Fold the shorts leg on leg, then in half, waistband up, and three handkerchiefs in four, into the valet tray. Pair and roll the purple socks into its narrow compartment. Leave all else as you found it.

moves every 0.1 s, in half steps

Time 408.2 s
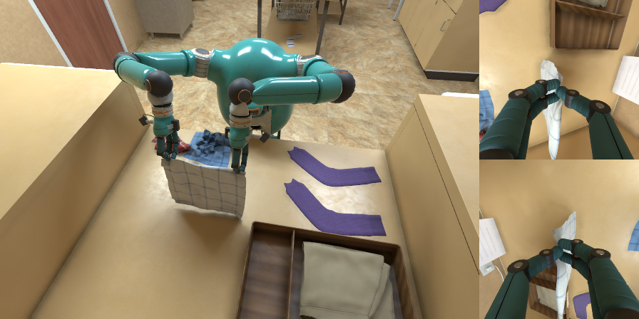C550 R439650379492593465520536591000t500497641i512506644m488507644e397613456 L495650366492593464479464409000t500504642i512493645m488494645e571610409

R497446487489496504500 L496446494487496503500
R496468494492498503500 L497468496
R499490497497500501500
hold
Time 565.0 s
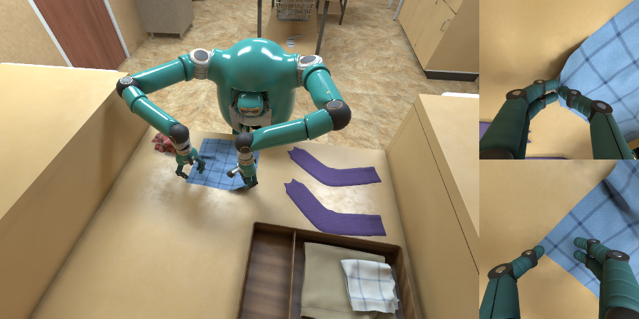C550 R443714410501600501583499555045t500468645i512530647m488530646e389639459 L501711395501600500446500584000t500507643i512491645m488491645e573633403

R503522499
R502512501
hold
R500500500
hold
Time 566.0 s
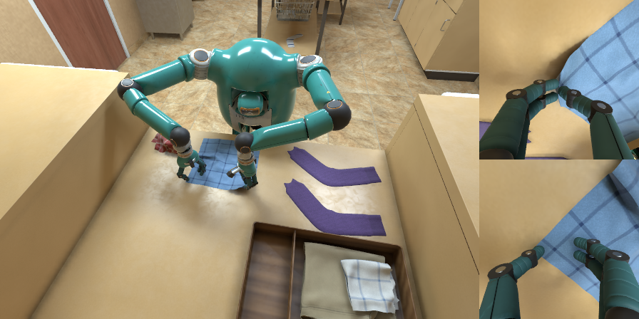C550 R443717410502600501583498555045t500468645i512530647m488530646e389641458 L501711395501600500446500584000t500507643i512491645m488491645e573633403

R500510500
hold
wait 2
L498500499
Rt500499501
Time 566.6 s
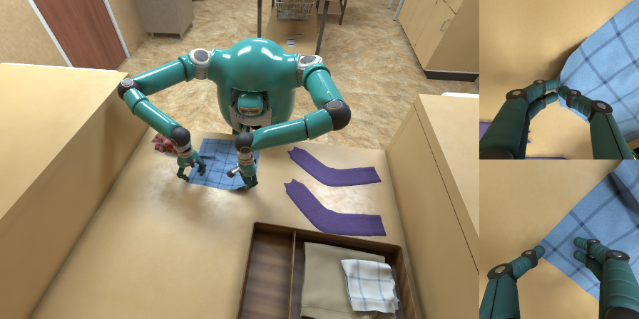C550 R443717410501600500584499555044t500469645i512530647m488530646e389641458 L501711395501600500446500584000t500507643i512491645m488491645e573633403

hold
hold
hold
Rt500499501
hold
hold
hold
Rt500498501
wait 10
Rt500498502
hold
Rt500497501
hold
hold
hold
R499508502
hold
hold
hold
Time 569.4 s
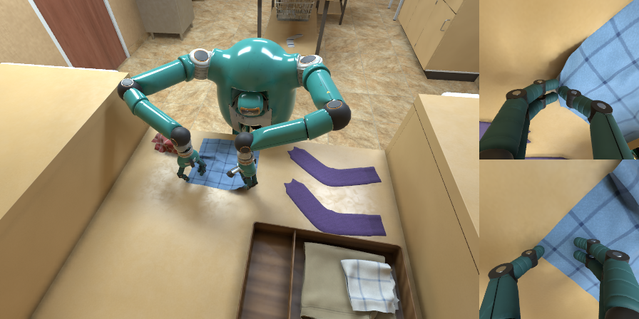C550 R443717410501600500584499555045t500468646i512530647m488530646e389641458 L501711395501600500446500584000t500507643i512491645m488491645e573633403

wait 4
Rt500498500
hold
hold
R500508500
hold
hold
Rt500498501
hold
hold
hold
R500508500502500501500
hold
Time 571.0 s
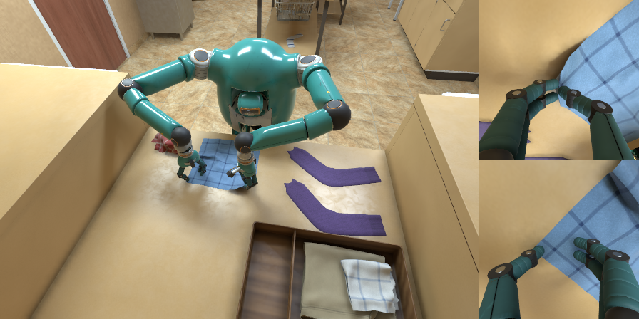C550 R443717410500600500584500555045t500468645i512530647m488530646e389641458 L501711395501600500446500584000t500507643i512491645m488491645e573633403

Rt500500501i500498500m500499500
R499508502501500498500t500504500i500497500m500497500
R501508503t500510498i500492499m500493499
Rt500518495i500487497m500487497
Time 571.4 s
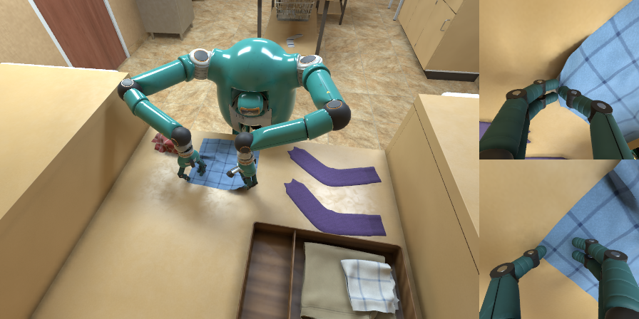C550 R443717410500600500584499555035t500474645i512526646m488526646e389641458 L501711395501600500446500584000t500507643i512491645m488491645e573633403

R501508503t500521493i500483496m500483496
R502506501501500498500t500515495i500486497m500486497
R502504501501500498500t500506499i500493499m500493499
R502504501t500499502i500499501m500499501
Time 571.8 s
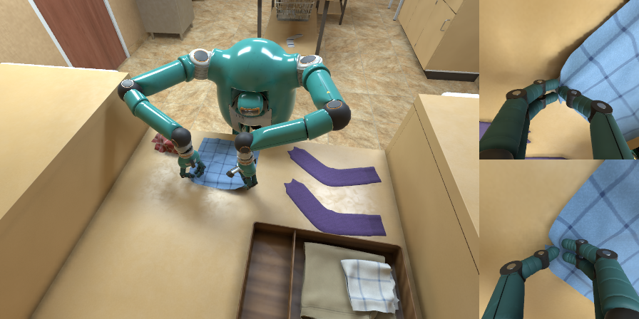C550 R444718410502600501584498555004t500491640i512512643m488512643e389641458 L501711395501600500446500584000t500507643i512491645m488491645e573633403

R502506501501500498500t500493504i500505502m500504502
R504508502t500489505i500509503m500508503
Ri500508503m500507503
R501508503503500499500t500490505i500507504m500507504
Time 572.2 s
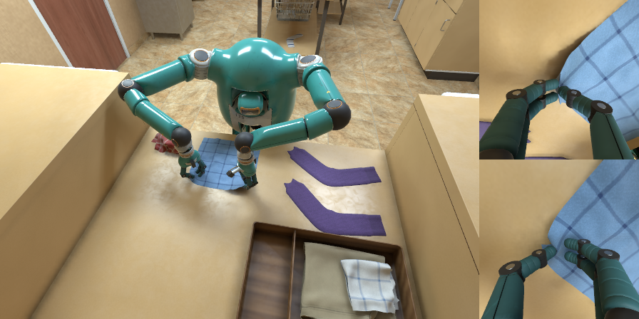C550 R444717411502600501584497554013t500486643i512516645m488516645e389641458 L501711395501600500446500584000t500507643i512491645m488491645e573633403

R501510503t500492504
R501510503t500498502i500501501m500501501
R501510503t500505499i500496499m500495499
R501510503t500511496i500491497m500490497
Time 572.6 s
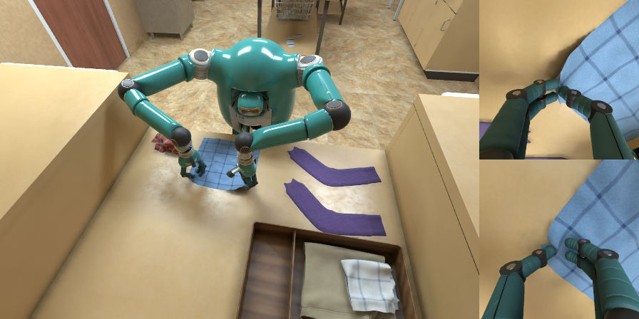C550 R445717411503600502584497554011t500487643i512515645m488515645e389641458 L501711395501600500446500584000t500507643i512491645m488491645e573633403

R503508504503500499500t500514494i500488496m500488496
R503504504t500515493i500487495m500488495
R501504503501500498500i500490497m500491497
R502504501t500510496i500491497m500491497
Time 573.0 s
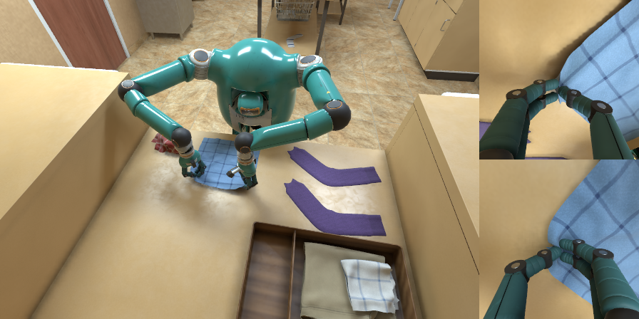C550 R445718411504600503584495554000t500495640i512508643m488508643e389642458 L501711395501600500446500584000t500507643i512491645m488491645e573633403

R504506502t500511495i500491497m500490497
Rt500512494i500490496m500490496
R503508504501500498500t500513494i500490496m500489496
R504508504
hold
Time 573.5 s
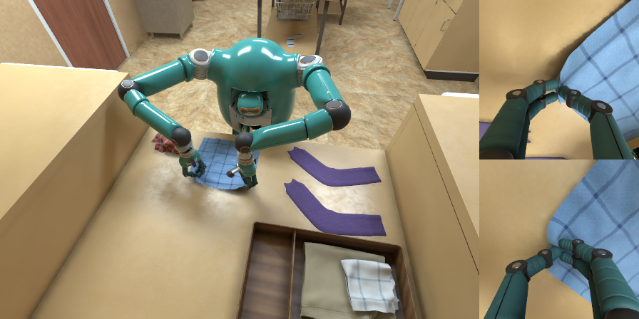C550 R446718412504600502584495554000t500495641i512507644m488508644e389642458 L501711395501600500446500584000t500507643i512491645m488491645e573633403

Ri500489495m500488495
Rt500514493
hold
R504506502
hold
hold
R501508503
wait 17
R502504501
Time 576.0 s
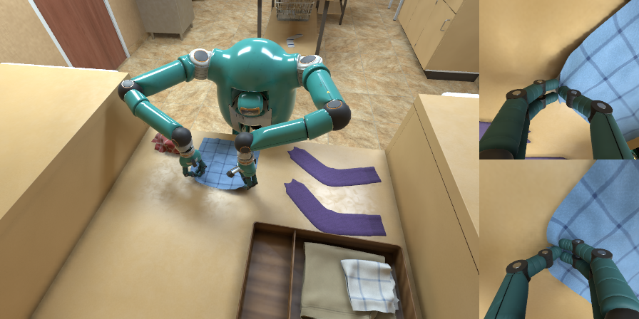C550 R446718412504600502584495554000t500495641i512507644m488508644e389642458 L501711395501600500446500584000t500507643i512492645m488491645e573633403

R503488490498498504500 L494502495497500501500e493494501
R501470476492498507500 L488504489493500501500
R498468465489500508500i500488495 L483502480492500503500
R493484461490500506500m500487494 L484504474492500503500
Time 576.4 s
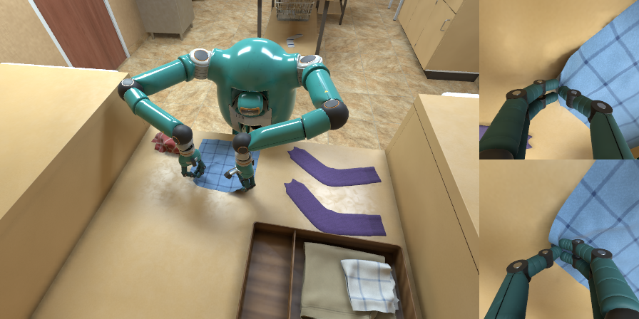C550 R445713406500600497584501555000t500495642i512507644m488508644e390639457 L498711392499600496446503584000t500507643i512492645m488491645e571632403

R487496451489500504500 L482502464490500502500
R482500444489500504500t500514492 L481502454489500504500
R478502437489500504500 L479500444489500504500
R475502434487500503500 L479502440487500503500
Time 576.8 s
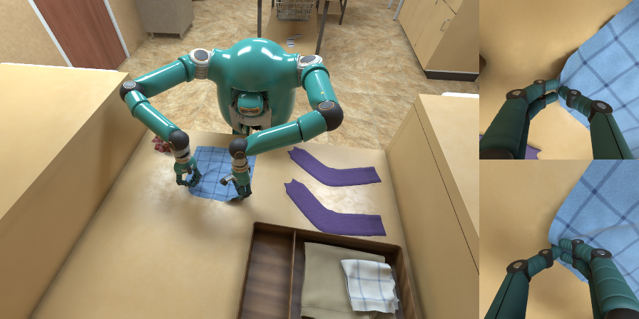C550 R441712393498599489584508554000t500495642i512507644m488508644e393640454 L494711381497599488446509583000t500507643i512491645m488491645e567633403

R475502434487500503500 L481500436487500503500
R477502435487500503500 L480500438487500503500
R480502434486500502500e514502485 L480500438487500503500
R481502436485500503500 L482500439485500503500
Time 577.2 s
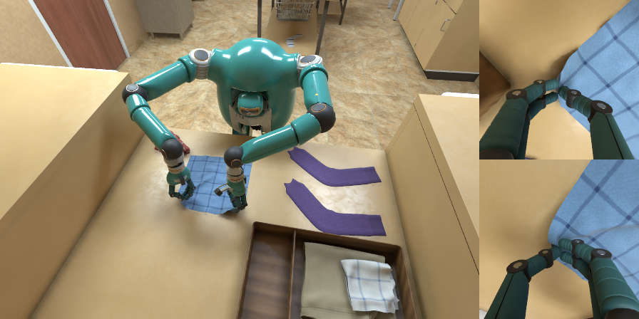C550 R436713379496598480583514553000t500495642i512507644m488508644e396642451 L489711368496598479445515582000t500507643i512491645m488491645e562635403

R482500439485500503500 L483500440485500503500
R483500440485500503500 L482500442485500503500
R482502442486500502500 L482500442486500502500
R484502443486500502500 L483502444487500503500
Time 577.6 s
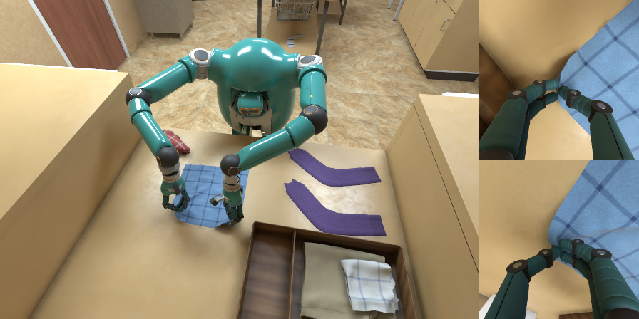C550 R433713368494596471583520552000t500495642i512507644m488508644e399643447 L486711356494595470445522581000t500507643i512491645m488491645e556638404

R486502448487500503500 L485500445487500503500
R489500456489500504500 L489500452487500503500
R493500474 L494500472
R498500490
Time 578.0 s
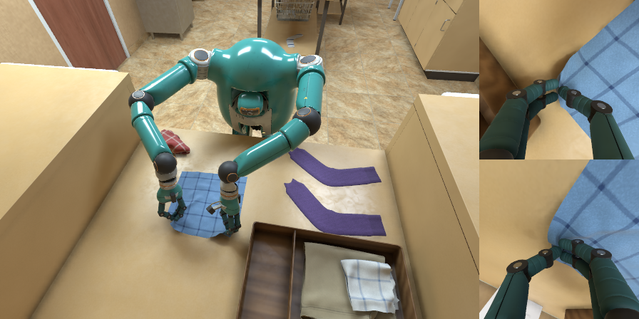C550 R430713358493593465583525550000t500495642i512507644m488508644e402645445 L484711346493593463445527579000t500507643i512491645m488491645e552640404

L500500500
R500500500
hold
hold
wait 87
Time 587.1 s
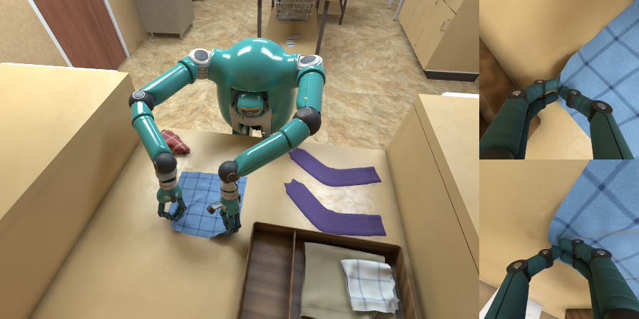C550 R430713358493593465583526550000t500495642i512507644m488508644e402645445 L484711347492593463445527579000t500507643i512491645m488491645e552640404

R499484506498502504500 L499486506497500501500
R499468511496502507500 L501474512495500502500
R499458515496502507500 L503464517493500501500
R502462519498502508500e492468507 L503466520493500501500
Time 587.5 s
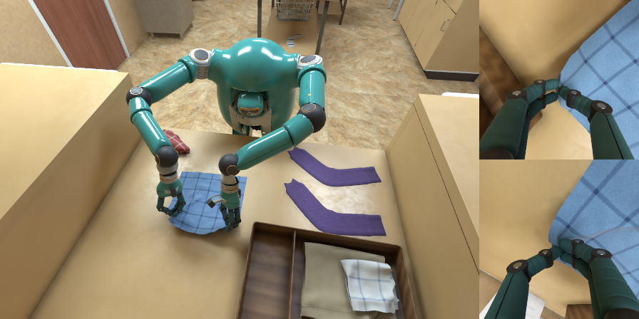C550 R430706361488592463582530548000t500495642i512507644m488508644e401642446 L484706349492591459444530578000t500507643i512491645m488491645e555636404

R501462521497502510500 L503466524492500503500
R504464522497502510500 L504466527490500502500
R504464527497504510500 L506466532490500502500e523462503
R506466532497502510500 L506466537490500502500
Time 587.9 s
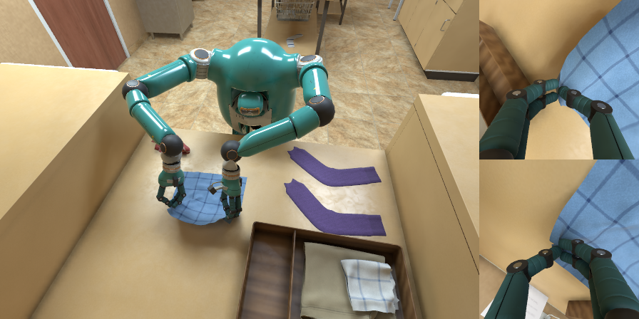C550 R431699365482590461581537546000t500495642i512507644m488508644e399636448 L485699354490588454444534576000t500507643i512491645m488491645e560629404

R506468537498502513500 L506468541489500504500
R507474539498502513500 L507474544489500504500
R508478542499502511500 L507478548487500503500
R507480544502502510500 L508480551488500501500
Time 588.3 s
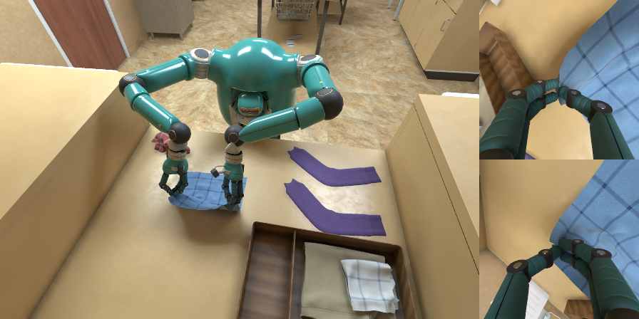C550 R432693375473587460577545545000t500495642i512507644m488508644e397631451 L487693365488583445443540572000t500507643i512491645m488491645e565623405

R506486546502504510500 L507486553488500501500
R508492547503504508500 L507492553489500504500
R508502547 L508502551493500501500
R509512545504500502500 L508512547
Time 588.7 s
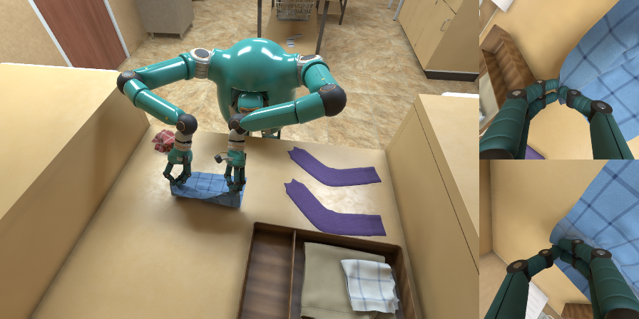C550 R434692385468587461576548544000t500495642i512507644m488508644e395629453 L488691376487579440443544569000t500507643i512491645m488491645e566620405

R507524544504500500500 L507526544500500500500
R507532544504500497500 L506534541
R506536541504500497500 L506536541e487510498
R507534539504500497500 L506534541
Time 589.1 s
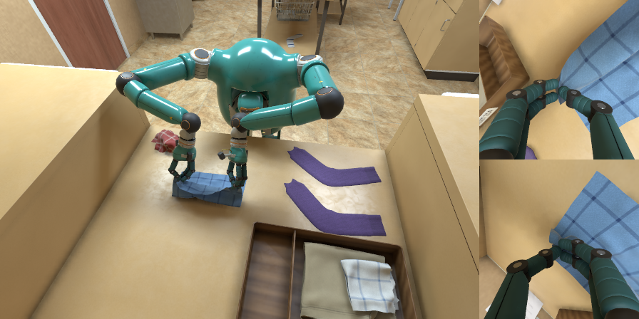C550 R436698394469588463577546545000t500495642i512507644m488508644e393632455 L490698385487579440443544569000t500507643i512491645m488491645e565622405

R505532538504500497500 L505530538503500499500
R506532537504500496500e491506509 L507530535505500498500
R505530534504500496500 L505530534505500498500
R506528532504500497500 L505530534505500498500
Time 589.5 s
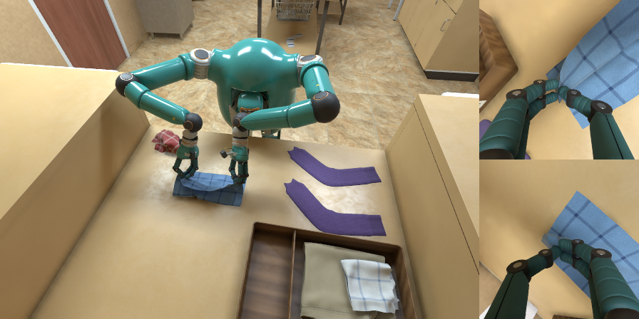C550 R437705402472590466578542546000t500495642i512507644m488508644e391634457 L491705393488581442443542571000t500507643i512491645m488491645e563625404

R505528530504500497500 L505528530
R504524527504500497500 L504524527503500499500
R503514517 L503516517
hold
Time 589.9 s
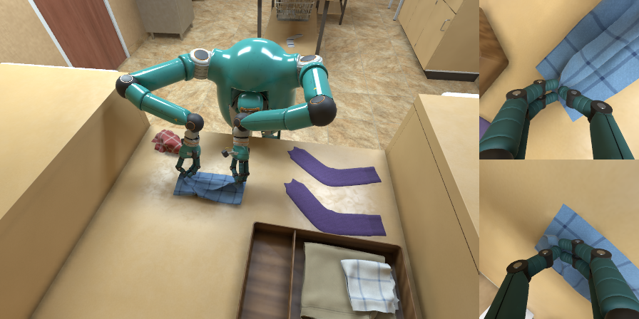C550 R438709406473590467578541547000t500495642i512507644m488508644e389636458 L492709398488582443443541571000t500507643i512491645m488491645e561629404

hold
hold
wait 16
R500502504 L502502505502500501500
R502504510 L502504510503500499500
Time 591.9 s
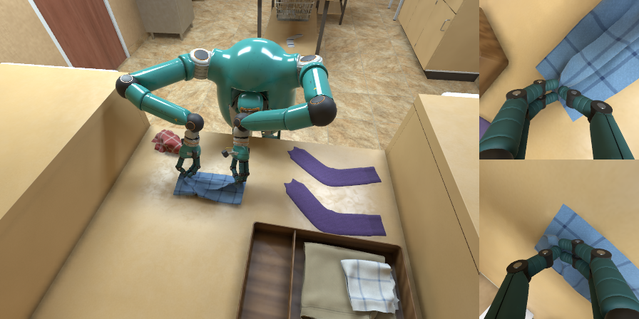C550 R438709406473591467578540547000t500495642i512507644m488508644e389636458 L492709398488582444443541571000t500507643i512491645m488491645e561629404

R503506513503500499500 L504506511503500499500
R502506510m500487495 L502504510503500499500
R501504507501500498500t500509496i500493497m500491497 L503504508503500499500t500489494i500510496m500510496
R502502505502500496500t500497501i500502500m500501500 L501502507503500499500t500501500i500500499m500500499
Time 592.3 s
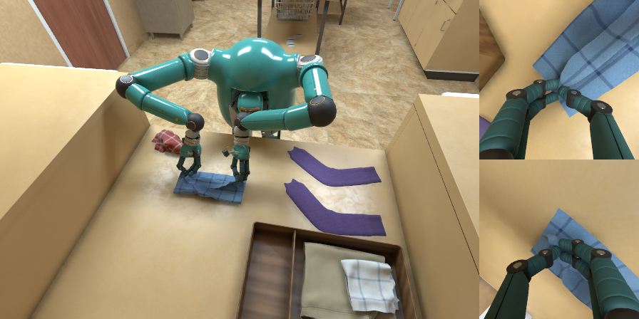C550 R438710409474591468579539548000t500495642i512507644m488508645e389636459 L493710400489583445443540572000t500507643i512491645m488491645e561629404

R502500505t500488503i500509502m500508502 L501500507504500500500t500510502i500493501m500493501
R502500505503500499500t500488503 L500500504504500500500t500510503i500492502
R502500505503500499500t500486503i500511502m500511502 L500500504503500499500t500513502i500489502m500489502
R500500504504500497500t500494501i500505501m500506501 L502502505503500499500t500506501i500494501m500494501
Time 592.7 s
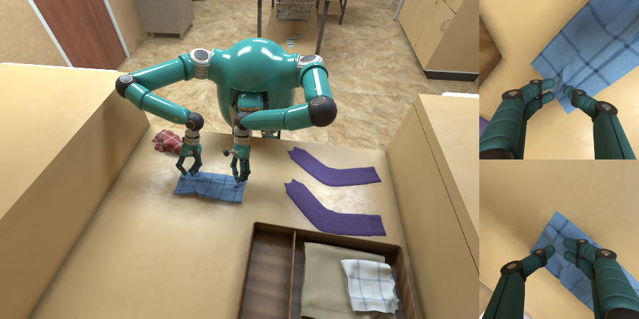C550 R439710410475592470579537548015t500483645i512516646m488515646e389636459 L493710401489584448443538573016t500517645i512484647m488484646e561629404

R500502504t500493500i500507500m500507500 L502500505504500500500t500506500i500494500m500493501
R502502505t500497500i500504500m500504500 L502500505504500500500m500496500
R502502505501500498500t500494500i500506500m500506500 L500500504504500497500t500506500i500494500m500494500
R502500510504500497500 L501502507505500498500t500504500
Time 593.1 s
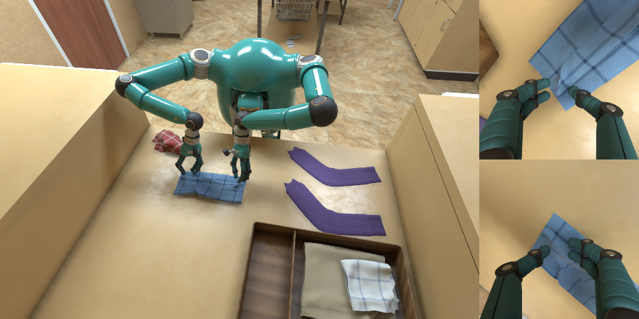C550 R439711411476593471580536549028t500477645i512522646m488522647e388636460 L493710402490586450444536574028t500523646i512478647m488478647e562629404

R503500524507500495500 L504500522510500498500i500497500
R506500537511500492500 L508500538513500497500
R507500535513502488500 L509498536515498497500
R504496527511506488500 L507496526517498497500
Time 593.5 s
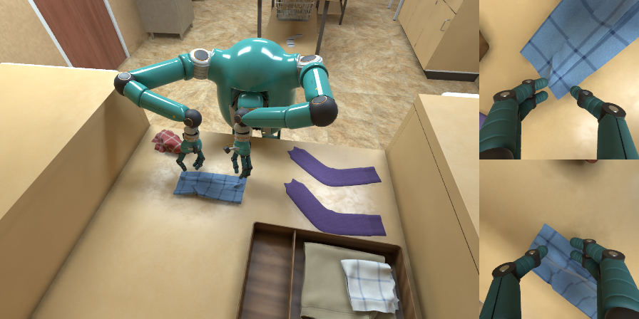C550 R440711417482596478582528551034t500474645i512525646m488525647e386636462 L494710409491590457444531577034t500526646i512475647m488475647e562629404

R503482515510510489500 L506484514517496497500
R502470510507514490500 L507472508518494500500
R499462506507516490500 L508460502518492500500e524470506
R498462504507516490500 L511456501516492499500
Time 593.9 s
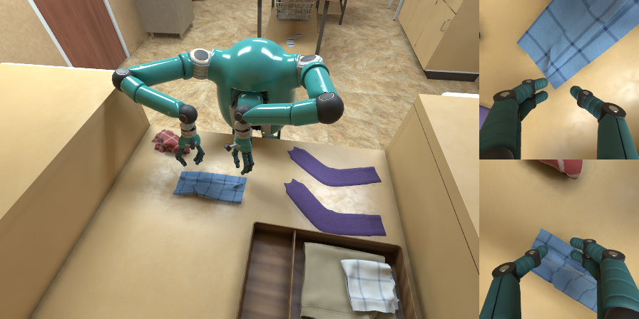C550 R441705420487598485588518544034t500474645i512525646m488525647e385633466 L496705411493595469441521578034t500526646i512475647m488475647e566625404

R497470501507518490500 L510460498514492498500
R497484501506520492500 L511468496513490500500
R495492497505520494500 L511474496511490501500
R495496493503520495500t500499500i500502500m500501500 L512476495507490499500t500501500i500499500m500499500
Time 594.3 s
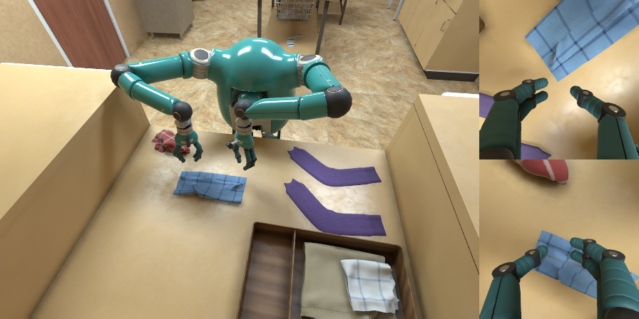C550 R440701420491599490594511533034t500474645i512525646m488525647e384630467 L498698411495597477436515576034t500526646i512475647m488475647e571621405

R494498490502522496500 L510478494507490499500
R492498489503522495500t500498500i500503500m500503500 L509478491506490501500t500503500i500497500m500498500
R491498487503522495500t500498500m500502500 L510482489506490501500i500498500m500498500
R490498484504520496500t500497500i500503500m500503500 L510482489506490501500t500503500i500497500m500497500
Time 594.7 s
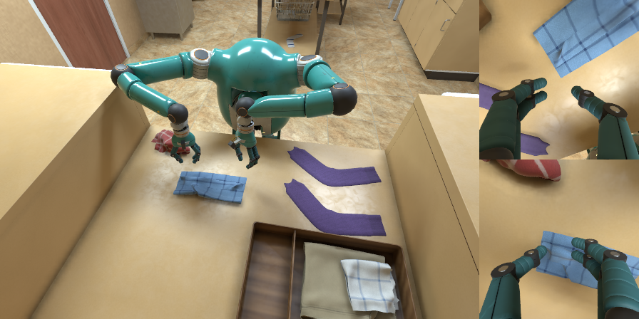C550 R438700418494600494598507516038t500472646i512527646m488527647e384631468 L500693409497598482430510571038t500528646i512473647m488473647e575620406

R489498481504520497500i500502500e506494492 L510484489506490501500
R488498478502520496500t500497500i500502500m500503500 L509486487504490500500t500503500i500497500m500497500
R489498477503520495500i500502500 L510488485505490498500t500502500
R489498474503520495500 L511488483507492499500
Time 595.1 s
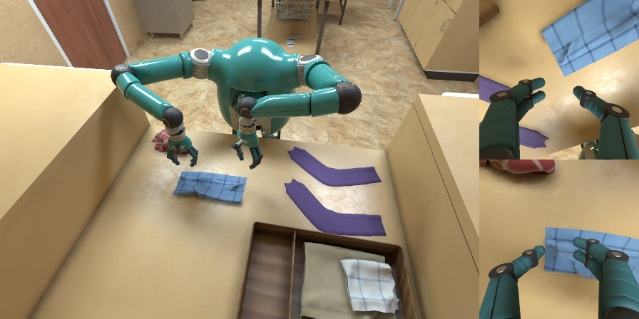C550 R436700414497600497600503501044t500469646i512530647m488530647e385630466 L503690407498599486425508566044t500531646i512470647m488470647e577619406

R489500474502518496500 L511492483506492501500
R489500474502518496500 L508496484504492500500
R487500473502516496500 L508496484504492500500
R488500476502514496500 L508498484504494500500
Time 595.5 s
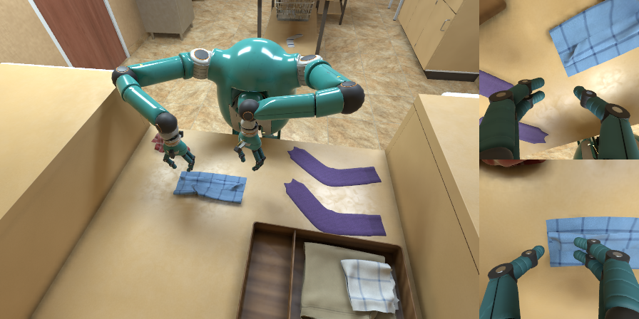C550 R434700409499600499599501489045t500468646i512531647m488531647e385631465 L504689404498599490422505562045t500531646i512470647m488470647e580619407

R492500485501510498500 L505500489502496501500
hold
hold
hold
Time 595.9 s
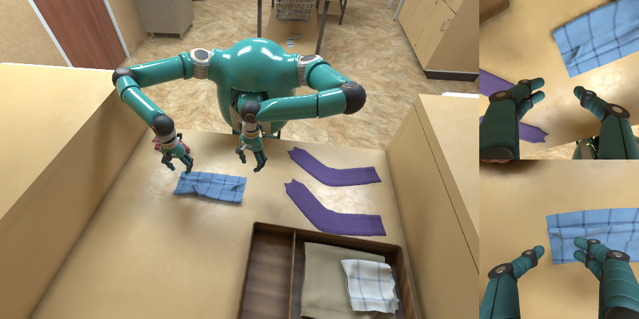C550 R432700406500600499599500483045t500468646i512531647m488531647e386632464 L505688402498600491420504560045t500531646i512470647m488470647e581619407

L493504496501512498500t500501500i500499500m500499500
L486510493504522497500t500502500i500498500m500498500
L482514491504528497500
L482516491503530499500t500503500i500497500m500497500
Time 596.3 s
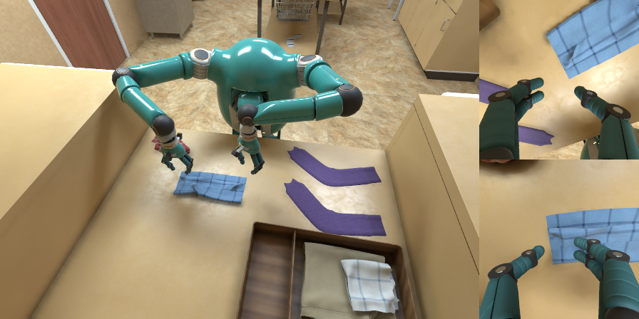C550 R432700406500600499599500484045t500468646i512531647m488531647e386632464 L503690401498600493429504570047t500533646i512468647m488468647e578621406

L480518490503532499500
L480518490504534497500t500503500i500497500m500497500
L480520490504536497500e478510495
L479522492504536497500t500503500i500497500m500497500
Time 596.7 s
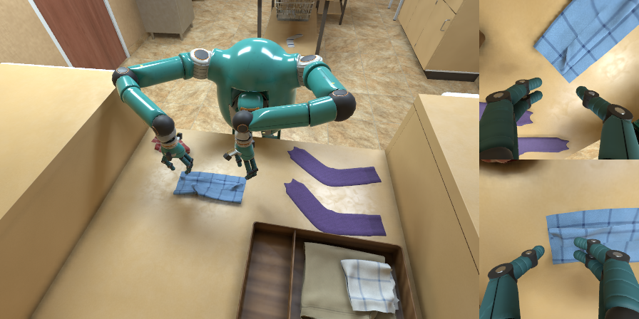C550 R432700406500600499599500484045t500468646i512531647m488531647e386632464 L499694399498600496449502586053t500536646i512466647m488466647e574625404

L479524492504536497500t500502500i500498500
L481524493504536497500t500503500i500497500m500497500
L480526495504536497500t500502500
L479526496503536499500
